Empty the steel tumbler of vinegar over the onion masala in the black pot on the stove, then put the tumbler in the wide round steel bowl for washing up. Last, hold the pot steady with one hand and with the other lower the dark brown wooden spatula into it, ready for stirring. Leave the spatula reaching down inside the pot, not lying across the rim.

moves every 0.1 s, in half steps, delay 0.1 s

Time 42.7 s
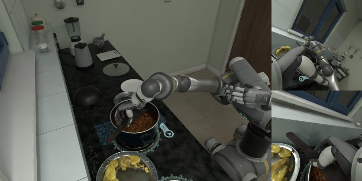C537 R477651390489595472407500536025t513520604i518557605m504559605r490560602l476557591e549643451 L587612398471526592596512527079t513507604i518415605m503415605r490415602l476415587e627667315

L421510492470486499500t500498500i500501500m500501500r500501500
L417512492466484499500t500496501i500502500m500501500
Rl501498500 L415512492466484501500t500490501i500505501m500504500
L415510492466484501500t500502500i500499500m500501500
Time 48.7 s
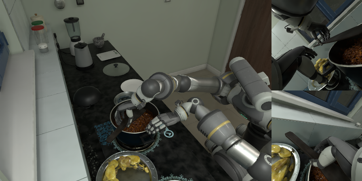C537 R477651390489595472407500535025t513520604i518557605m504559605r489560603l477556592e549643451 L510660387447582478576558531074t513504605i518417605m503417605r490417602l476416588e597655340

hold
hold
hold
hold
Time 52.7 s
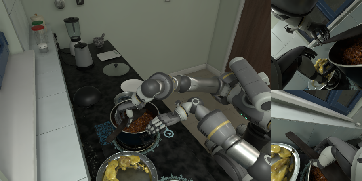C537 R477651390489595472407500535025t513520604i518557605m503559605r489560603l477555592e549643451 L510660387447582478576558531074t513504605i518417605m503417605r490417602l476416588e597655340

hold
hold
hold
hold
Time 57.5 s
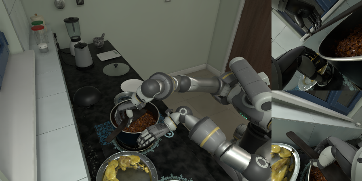C537 R477651389489595472407500535025t513520604i517557605m503559604r489559602l477554592e549643451 L501673384457588482582547534074t513504605i518417605m503417605r490417602l476416588e594661343

Rr501496499
Li500501500m500501500r500501500
Lt500496500i500505500m500505500r500505500l500503501
Lt500493500i500508500m500508500r500508500l500506503
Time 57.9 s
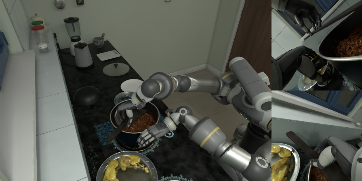C537 R477651389489595472407500536025t513520604i517557605m503559604r490559602l477554592e549643451 L501673384457588482582547534073t513504605i518418605m503418605r490417602l477416588e594661343

Lt500490500i500510500m500510500r500510500l500508503
Lt500489500i500510500m500511500r500510500l500508502
Lt500489500i500511500m500511500r500511500l500509501
Lt500490500i500505500m500505500r500505500
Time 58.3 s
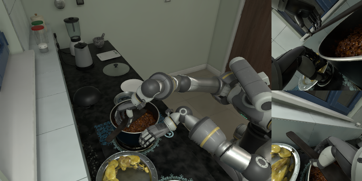C537 R477651389489595472407500535025t513520604i517557605m503559604r490560602l477554592e549643451 L501673384457588482582547534053t513494605i518429605m503428605r490428602l477425591e594661343

Lt500498500r500505500l500506500
Lt500498500i500499500m500499500r500504500l500505500
Lt500498500i500503500m500502500r500505500l500506500
Lt500490498i500507499m500504499r500504500
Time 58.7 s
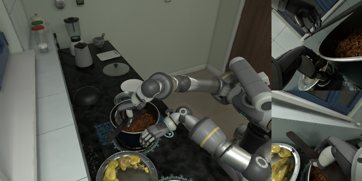C537 R477651389489595472407500535025t513520604i517557605m503559604r490560602l477554592e549643451 L501673384457588482582547534042t513487605i518432605m503432605r490436602l477434592e594661343

Lt501484497i500511499m500506499
Lt501485497m500506499
Lt501486497i500512498m500508498r500502500l500502500
Lm500509498
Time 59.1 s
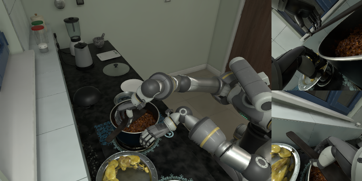C537 R477651389489595472407500536025t513520604i517557605m503559604r490560602l477554592e549643451 L501674384457588482582547534035t513481604i518434605m503434605r490439602l477437592e594661343

Li499513498l500502500
Lt500488498
hold
Rt500521493r500497500l499500500
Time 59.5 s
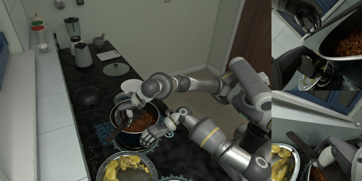C537 R477651389489595472407500535025t513520604i517557605m503559604r490560602l477554592e549643451 L501674384456588482581547534034t513481603i517434605m503434605r490441602l477439592e594661343

hold
L502496500
Rr500495499l500501500
hold
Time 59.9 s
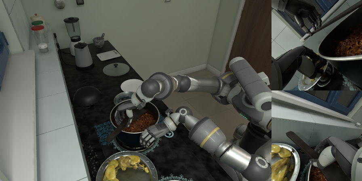C537 R477651389489595472407500535025t513520604i517557605m503559605r489560603l476554592e549643451 L501674384456588482582547534035t513481604i517434605m503434605r490441602l477439592e594661343

hold
hold
hold
hold
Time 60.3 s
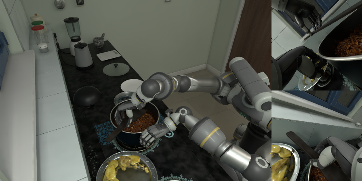C537 R477651389489595472407500535025t513520604i517557605m503559605r489560603l476555592e549643451 L501674384456588482581547534035t513482604i517435605m503434605r490441602l477439592e594661343

hold
hold
hold
hold
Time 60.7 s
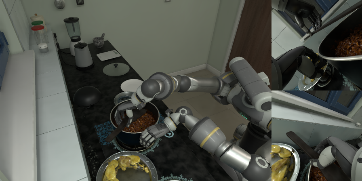C537 R477651389489595472407500535025t513520604i517557605m503559605r489560603l476555592e549643451 L501674384456588482581547534035t513482604i517435605m503435605r490441602l477439592e594661343

hold
hold
hold
Rt499521493i501489497
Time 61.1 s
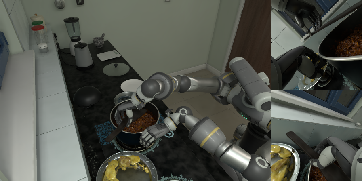C537 R477651389489595472407500535025t513520604i517557605m503559605r489560603l476555592e549643451 L501674384456588482581547534035t513482604i517435605m503435605r490441602l477439592e594661343

hold
hold
hold
hold
